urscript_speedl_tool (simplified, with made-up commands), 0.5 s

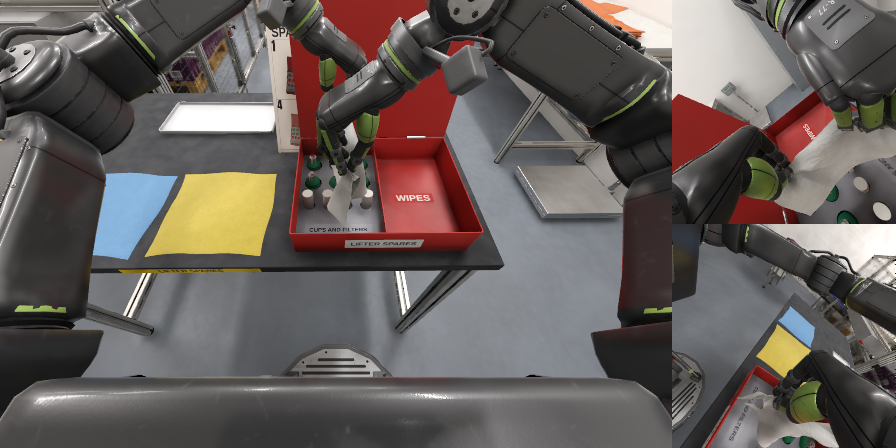R 14 256 290, -1 100 -1, -100 -1 1, 0, tips 15 38 125, 22 51 126, 5 51 126, -12 47 122, -28 49 110. L 13 256 443, 1 100 0, -100 1 0, 0, tips 17 -45 121, 18 -56 127, 3 -43 123, -12 -47 122, -28 -49 109. Base. Head 0 55. Camera 471, 0 82 57, 100 0 0

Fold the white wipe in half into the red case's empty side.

right: speedl(in_tool([0.000, 0.000, 0.000, 0.00, 0.00, 0.00]), a=5)
right: rq_move(255)
right: set_thumb([0.000, 0.000, 0.000])
right: set_index([0.000, 0.000, 0.000])
right: set_middle([0.000, 0.000, 0.000])
right: set_ring([0.000, 0.000, 0.000])
right: set_little([0.000, 0.000, 0.000])
left: speedl(in_tool([0.000, 0.000, 0.000, 0.00, 0.00, 0.00]), a=5)
left: rq_move(255)
left: set_thumb([0.000, 0.000, 0.000])
left: set_index([0.000, 0.000, 0.000])
left: set_middle([0.000, 0.000, 0.000])
left: set_ring([0.000, 0.000, 0.000])
left: set_little([0.000, 0.000, 0.000])
set_base([0.000, -0.251, 0.000])
set_head([0.00, 0.00])
